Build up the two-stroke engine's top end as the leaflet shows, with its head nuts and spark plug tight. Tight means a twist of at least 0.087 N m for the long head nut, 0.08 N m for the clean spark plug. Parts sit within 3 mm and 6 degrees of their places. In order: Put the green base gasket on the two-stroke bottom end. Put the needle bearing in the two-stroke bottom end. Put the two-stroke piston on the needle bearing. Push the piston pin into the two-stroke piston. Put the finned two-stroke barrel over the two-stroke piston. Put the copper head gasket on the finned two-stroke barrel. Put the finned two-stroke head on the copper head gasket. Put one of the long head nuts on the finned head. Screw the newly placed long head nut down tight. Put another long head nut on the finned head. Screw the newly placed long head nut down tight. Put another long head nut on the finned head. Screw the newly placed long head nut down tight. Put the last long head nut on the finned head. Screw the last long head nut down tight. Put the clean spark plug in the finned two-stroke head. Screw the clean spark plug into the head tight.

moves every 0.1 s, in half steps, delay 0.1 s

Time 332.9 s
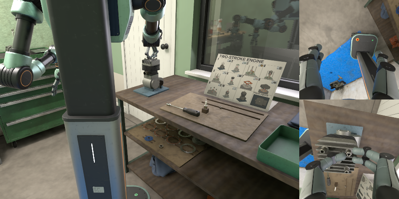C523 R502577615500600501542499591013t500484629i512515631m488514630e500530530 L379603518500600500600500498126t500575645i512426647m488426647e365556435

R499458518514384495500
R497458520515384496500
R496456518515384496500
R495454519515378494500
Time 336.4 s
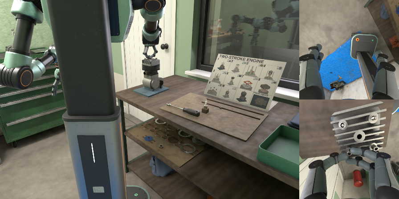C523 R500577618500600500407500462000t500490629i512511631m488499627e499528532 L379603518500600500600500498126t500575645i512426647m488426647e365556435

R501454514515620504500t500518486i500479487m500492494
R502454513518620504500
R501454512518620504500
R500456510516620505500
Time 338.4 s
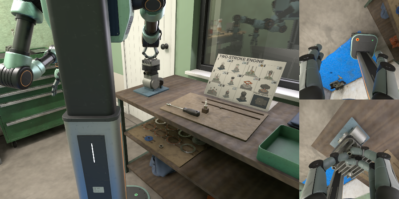C523 R500577614500600500600500495000t500490629i512511632m488498627e499531530 L379603518500600500600500498126t500575645i512426647m488426647e365557435

R495464514514558502500
R495464514513558500500
R497464512513556500500
R497464512514556502500
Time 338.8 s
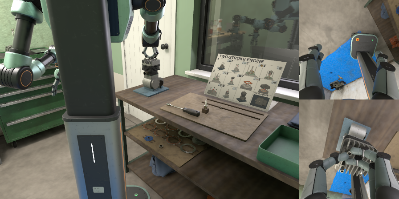C523 R500577615500600500589500455000t500490629i512511632m488498627e498531530 L379603518500600500600500498126t500575645i512426647m488426647e365557435

R498464514514558502500t500518487i500478485
R498464514514552502500
R497464512513538500500
R498464511513526500500
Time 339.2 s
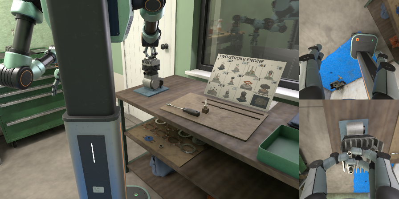C523 R499577615500600501562501422000t500491630i512511632m488498627e498531530 L379603518500600500600500498126t500575645i512426647m488426647e365557435

R498464511513520500500
R499464508514494499500 L494502495
hold
R499464508513492500500
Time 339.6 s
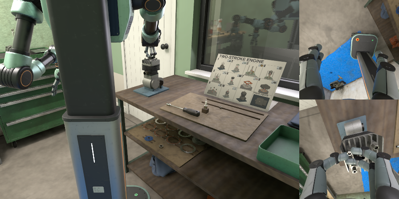C523 R499577615501600501559501419000t500491630i512511632m488498627e498531530 L379603518500600500600500498126t500575645i512426647m488426647e366557435

L492504496
hold
R498464511512508499500
R500462513511524502500
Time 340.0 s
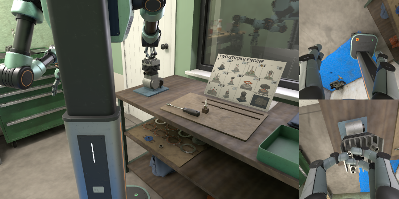C523 R499577615500600501559501419000t500491630i512511632m488498627e498531530 L380603518500600500600500498126t500575645i512426647m488426647e366557435

R500462513511528502500
R501462512513518500500
R501462512
Rt500518487i500477483
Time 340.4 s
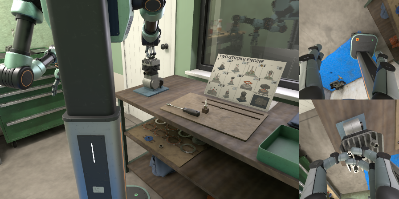C523 R499577615500600499546499411000t500491630i512511632m488498627e498529531 L379603518500600500600500498126t500575645i512426647m488426647e366557435

hold
Rt500510494i500486492m500495497
Rt500501500i500498500m500499500
Rt500499500i500501500m500501500
Rt500497500i500503500m500503500
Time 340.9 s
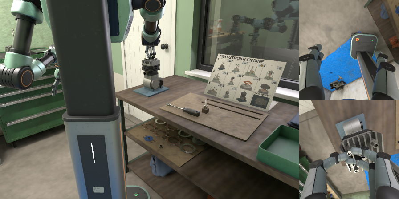C523 R499577615500600499546499411000t500490630i512511633m488498628e498529531 L379603518500600500600500498126t500575645i512426647m488426647e366557435

Rt500496500i500505500m500504500
Rt500493500i500507500m500511501
Rt500494499i500504499m500513502
Rt500497499i500501499m500512502
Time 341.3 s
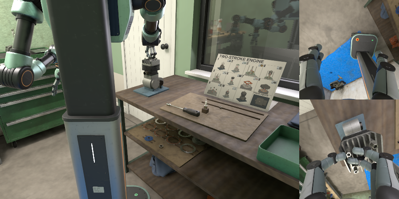C523 R500577615500600499546499411012t500483630i512517632m488508628e498530531 L380603518500600500600500498126t500575645i512426647m488426647e366557435

Ri500499499m500507502
Rt500501500m500504501
Rm500502501
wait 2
R509438508m500501500
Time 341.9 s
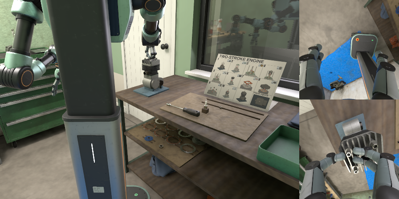C523 R500577615500600499546499411016t500483630i512516631m488515630e498530531 L380603518500600500600500498126t500575645i512426647m488426647e366557435

R526420501513500500500
R564428489
R599452478512502499500
R617478469
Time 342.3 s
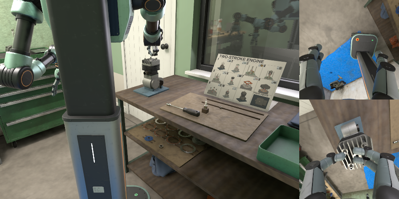C523 R509571612500600499546499411016t500483630i512516631m488516630e507532529 L379603518500600500600500498126t500575645i512426647m488426647e366557435

R612496463509502498500
R608516451506502498500
R601528441504502499500
R594532436
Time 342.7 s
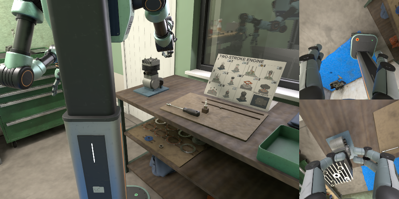C523 R533576602500600499544499410016t500483630i512516631m488516630e523539519 L380603518500600500600500498126t500575645i512426647m488426647e366557435

R596536435506502498500
R596540435504504499500
R595542433
R596544427502504499500
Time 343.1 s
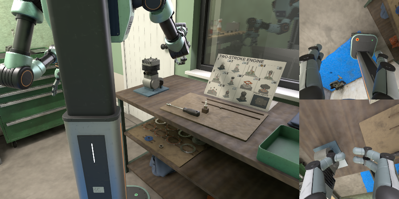C523 R554586589500600500542500409016t500483630i512516631m488516630e541542504 L380603518500600500600500498126t500575645i512426647m488426647e366557435

R594546421
R587548413502504499500
R581548408
R579552400502504499500
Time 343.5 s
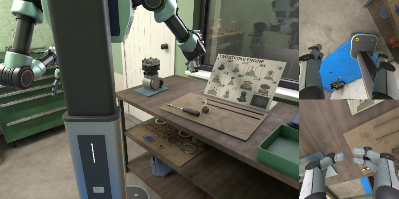C523 R573596573500600500541500409016t500483630i512516631m488516630e555540487 L380603518500600500600500498126t500575645i512426647m488426647e366557435

R575550398502504499500
R570550394
R565548393502504499500
R560550387500504497500
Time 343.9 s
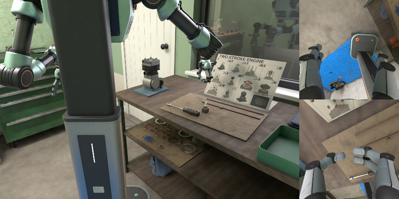C523 R587607553500600500540500408016t500483630i512516631m488516630e566532470 L380603518500600500600500498126t500575645i512426647m488426647e365557435

R553548387
R545544391
R538538398502504499500
R532532413
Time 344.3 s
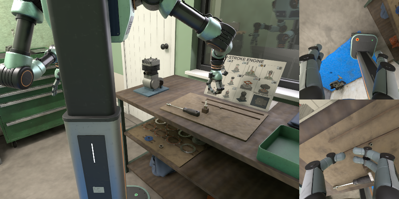C523 R597618532500600499539499408016t500483630i512516631m488516630e572522458 L380603518500600500600500498126t500575645i512426647m488426647e365557435

R524524432
R514514452
R511506464
R507500480
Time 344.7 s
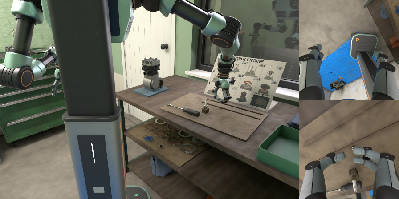C523 R602624520500600499537500407016t500483630i512516631m488516630e573520454 L380603518500600500600500498126t500575645i512426647m488426647e366557435

hold
hold
R501492492
hold
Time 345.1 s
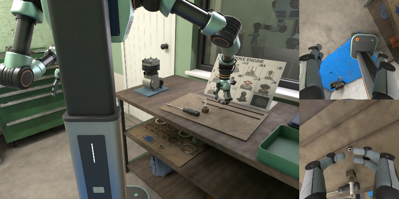C523 R602624519500600499537500407016t500483630i512516631m488516630e573520454 L380603518500600500600500498126t500575645i512426647m488426647e366557435

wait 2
R500510490502504496500t500501499i500498499m500499500
R498524491502506496500t500502499
R498528491503504498500t500501500
R500520493t500502500
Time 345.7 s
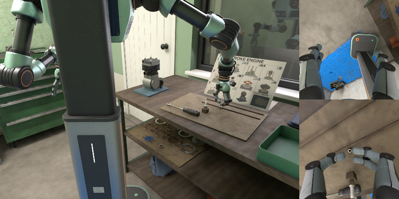C523 R602628519500600500535500406014t500484629i512515630m488515630e570525454 L380603518500600500600500498126t500575645i512426647m488426647e366557435

R501514492i500499500m500499500
R500508493t500500501
Rt500499500
Rt500499500
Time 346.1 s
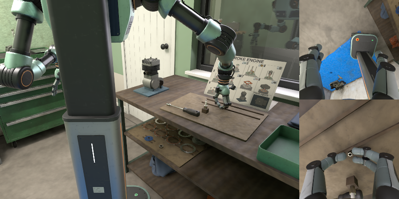C523 R601632519500600500535500406012t500485629i512514630m488515630e568528455 L380603518500600500600500498126t500575645i512426647m488426647e366557435

Ri500501500
Rt500504500i500496500m500496500
Rt500505500m500495500
R502494493i500495500
Rt500504500i500495500m500495500
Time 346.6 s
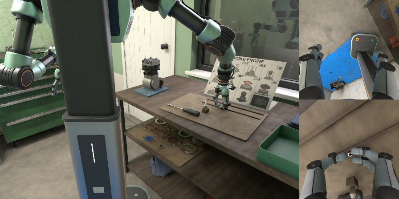C523 R602632519500600500535500406006t500488629i512511630m488511630e568528455 L380603518500600500600500498126t500575645i512426647m488426647e366557435

Rt500503500i500495500m500495500
Rt500503500i500495500m500495500
Rt500499500i500500499m500500499
Rt500500499i500500499m500500499
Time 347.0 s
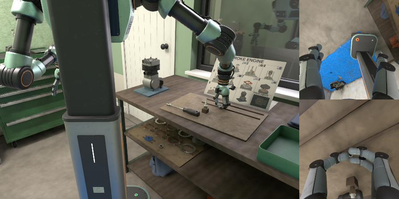C523 R602632519500600500535500406000t500491630i512506631m488506631e568528455 L380603518500600500600500498126t500575645i512426647m488426647e366557435

hold
Rt500502499i500499500m500499500
hold
hold
R500496490
